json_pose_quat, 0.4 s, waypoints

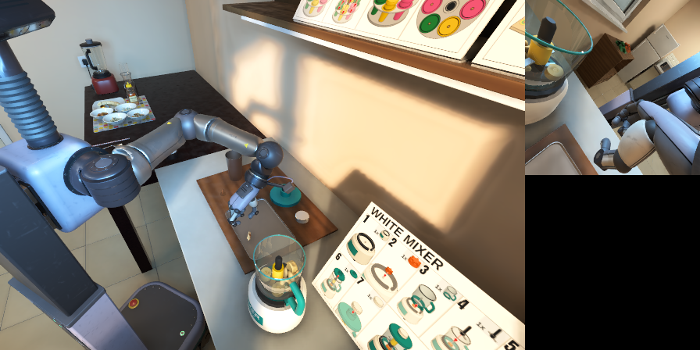R 222 -413 175, 0 -1 -100, -89 46 0, 15, tips 14 20 90, 14 59 92, 6 37 62, -8 34 55. Base. Camera -191 -677 726, 70 35 -62, 44 -90 -1
{"arm": {"position": [0.222, -0.413, 0.175], "rotation": [0.002, 0.520, -0.854, 0.002], "gripper": 0.015, "thumb": [0.014, 0.020, 0.090], "index": [0.014, 0.059, 0.092], "middle": [0.006, 0.037, 0.062], "ring": [-0.008, 0.034, 0.055]}, "base": [0.000, 0.000, 0.000]}

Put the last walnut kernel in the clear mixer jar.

{"arm": {"position": [0.300, -0.378, 0.040], "rotation": [-0.001, 0.278, -0.961, 0.001]}}
